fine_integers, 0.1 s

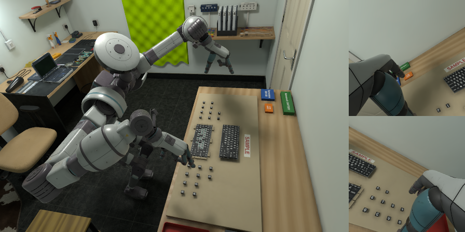R 577 -472 191, -3 5 -100, 99 -16 -3, 83, tips 21 -14 152, 22 125 154, 9 54 93. L 711 71 308, 0 0 -100, -100 0 0, 83, tips 22 14 152, 22 -126 154, 8 -54 93. Camera 780 -1047 964, -24 72 -65, 97 21 -11
57655,-47193,19126,-23522,-20024,-134,8320,2141,-1376,15185,2203,12543,15413,866,5424,9292,71147,7128,30844,22210,-22212,1,8335,2155,1375,15187,2200,-12551,15410,810,-5449,9297

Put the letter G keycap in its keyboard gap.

57874,-45502,17126,-23500,-19990,-23,8384,2125,-1353,15192,2186,12954,15255,832,5482,9287,71158,7159,30790,22206,-22207,-5,8318,2150,1361,15192,2182,-12959,15253,809,-5447,9284
